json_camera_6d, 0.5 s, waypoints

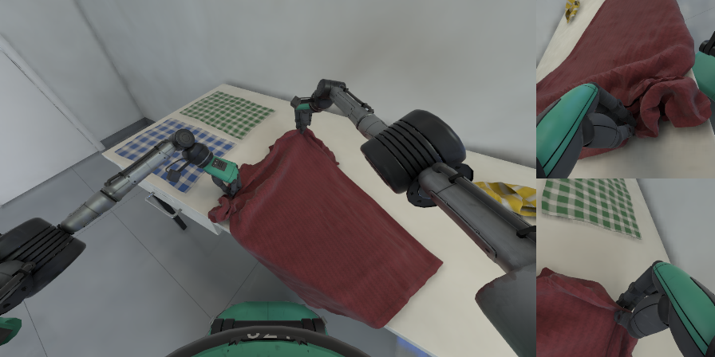R 128 -200 721, 1 64 77, -37 -71 59, 0, tips 14 32 124, 21 47 124, 3 48 126, -12 47 122, -28 49 109. L -129 46 605, 0 64 77, -99 -11 10, 0, tips 15 -44 124, 22 -52 125, 4 -50 125, -12 -47 122, -27 -49 109. Base. Head 0 43. Camera 1291, 0 -64 -77
{"right": {"position": [0.128, -0.200, 0.721], "rotation": [-0.927, 0.293, -0.234, -0.375, -0.712, 0.594], "gripper": 0.000, "thumb": [0.014, 0.032, 0.124], "index": [0.021, 0.047, 0.124], "middle": [0.003, 0.048, 0.126], "ring": [-0.012, 0.047, 0.122], "little": [-0.028, 0.049, 0.109]}, "left": {"position": [-0.129, 0.046, 0.605], "rotation": [-0.148, 0.760, -0.633, -0.989, -0.111, 0.098], "gripper": 0.000, "thumb": [0.015, -0.044, 0.124], "index": [0.022, -0.052, 0.125], "middle": [0.004, -0.050, 0.125], "ring": [-0.012, -0.047, 0.122], "little": [-0.027, -0.049, 0.109]}, "base": [0.000, 0.000, 0.000], "head": [-0.001, 0.752]}

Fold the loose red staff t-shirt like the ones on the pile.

{"right": {"position": [0.135, -0.202, 0.713], "rotation": [-0.927, 0.293, -0.234, -0.375, -0.712, 0.594], "gripper": 0.000, "thumb": [0.019, 0.067, 0.108], "index": [0.019, 0.029, 0.115], "middle": [0.005, 0.037, 0.120], "ring": [-0.012, 0.048, 0.122], "little": [-0.028, 0.050, 0.109]}, "left": {"position": [-0.131, 0.036, 0.590], "rotation": [-0.148, 0.758, -0.635, -0.989, -0.113, 0.095], "gripper": 0.000, "thumb": [0.020, -0.077, 0.105], "index": [0.019, -0.034, 0.117], "middle": [0.005, -0.039, 0.120], "ring": [-0.012, -0.047, 0.122], "little": [-0.027, -0.049, 0.109]}, "base": [0.000, 0.000, 0.000], "head": [-0.001, 0.752]}
